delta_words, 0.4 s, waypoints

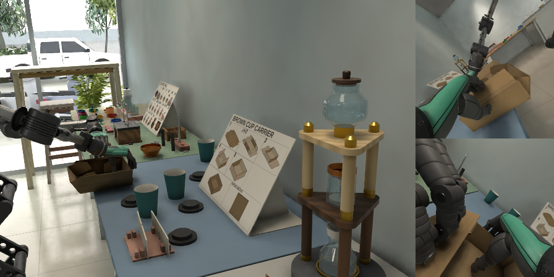R -348 523 1560, 28 94 18, 81 -33 48, 47, tips 13 -8 124, 23 57 123, 4 51 124, -12 50 120, -28 72 110. L -485 490 1628, 19 85 -49, -31 52 80, 46, tips 15 -34 124, 21 -97 125, 4 -92 124, -13 -96 122, -28 -97 106. Base. Camera 557, -1 25 97, 100 4 0

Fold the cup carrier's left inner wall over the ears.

R down 11 near 2 tipaway 1 tipright 2 close 15t502503501i500500500m500499498r500499499l500499500 L right 1 down 4 near 2 tipaway 0 open 5t500500500i500500500m499490501r500500500l500500499 B500500500
